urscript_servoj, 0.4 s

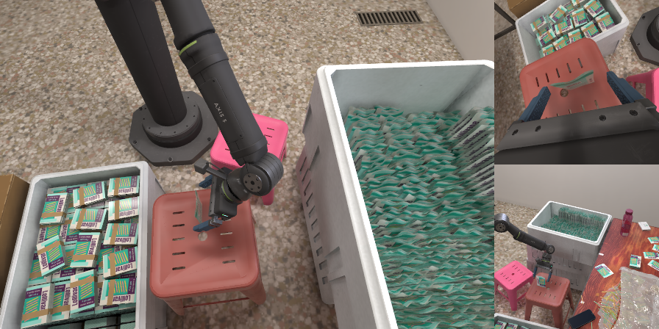R joints 16 101 26 -35 79 -39, 608 -294 535, -47 -45 -76, -64 77 -6, 110. Camera 849 -394 1193, -31 36 -88, 75 66 0
servoj([0.2723, 1.7640, 0.4533, -0.6083, 1.3770, -0.6786])
rq_move(0)

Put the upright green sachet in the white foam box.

servoj([0.3195, 1.6692, 0.5930, -0.4824, 1.2288, -0.4835])
